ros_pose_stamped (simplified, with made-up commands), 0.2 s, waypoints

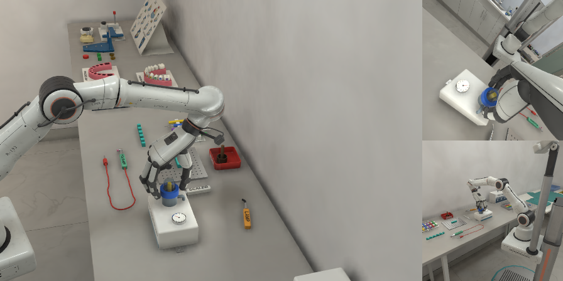R 596 -129 124, 1 1 -100, -98 17 -1, 63, tips 20 23 177, 34 108 178, 9 108 178, -14 57 84, -31 56 77. Base. Camera 40 -1182 1028, 47 71 -52, 84 -54 3
pose: {position: {x: 0.5959, y: -0.1293, z: 0.1243}, orientation: {x: -0.643, y: 0.766, z: 0.000, w: 0.007}}
gripper: {position: 0.0634}
thumb: {thumb_x: 0.0201, thumb_y: 0.0233, thumb_z: 0.1767}
index: {index_x: 0.0341, index_y: 0.1079, index_z: 0.1781}
middle: {middle_x: 0.0087, middle_y: 0.1081, middle_z: 0.1782}
ring: {ring_x: -0.0138, ring_y: 0.0569, ring_z: 0.0843}
little: {little_x: -0.0306, little_y: 0.0556, little_z: 0.0766}
base: {forward: 0.0000, left: 0.0000, turn_left: 0.000}

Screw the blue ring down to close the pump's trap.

pose: {position: {x: 0.5955, y: -0.1294, z: 0.1245}, orientation: {x: -0.799, y: 0.602, z: -0.003, w: 0.003}}
gripper: {position: 0.0621}
thumb: {thumb_x: 0.0205, thumb_y: 0.0243, thumb_z: 0.1767}
index: {index_x: 0.0338, index_y: 0.1082, index_z: 0.1780}
middle: {middle_x: 0.0087, middle_y: 0.1080, middle_z: 0.1782}
ring: {ring_x: -0.0138, ring_y: 0.0569, ring_z: 0.0883}
little: {little_x: -0.0296, little_y: 0.0556, little_z: 0.0796}
base: {forward: -0.0001, left: -0.0001, turn_left: 0.000}
